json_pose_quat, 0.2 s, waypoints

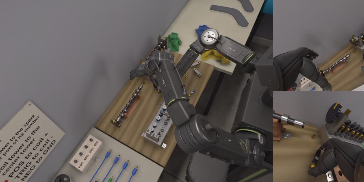R 592 -108 15, 12 17 -98, 82 -58 0, 41, tips 13 2 105, 12 75 105, 6 36 63, -9 34 56, -18 33 50. L 565 86 374, 0 0 -100, -100 0 0, 81, tips 13 10 103, 18 -89 104, 3 -90 105, -11 -90 102, -24 -88 86. Base. Camera 275 560 1108, 33 -45 -83, -88 -46 -10
{"right": {"position": [0.592, -0.108, 0.015], "rotation": [0.046, -0.883, -0.457, -0.093], "gripper": 0.041, "thumb": [0.013, 0.002, 0.105], "index": [0.012, 0.075, 0.105], "middle": [0.006, 0.036, 0.063], "ring": [-0.009, 0.034, 0.056], "little": [-0.018, 0.033, 0.050]}, "left": {"position": [0.565, 0.086, 0.374], "rotation": [0.000, 0.707, -0.707, -0.001], "gripper": 0.081, "thumb": [0.013, 0.010, 0.103], "index": [0.018, -0.089, 0.104], "middle": [0.003, -0.090, 0.105], "ring": [-0.011, -0.090, 0.102], "little": [-0.024, -0.088, 0.086]}, "base": [0.000, 0.000, 0.000]}

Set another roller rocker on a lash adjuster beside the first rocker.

{"right": {"gripper": 0.024, "thumb": [0.013, 0.018, 0.105], "index": [0.013, 0.059, 0.105], "middle": [0.006, 0.036, 0.060], "ring": [-0.009, 0.034, 0.054], "little": [-0.017, 0.033, 0.048]}}
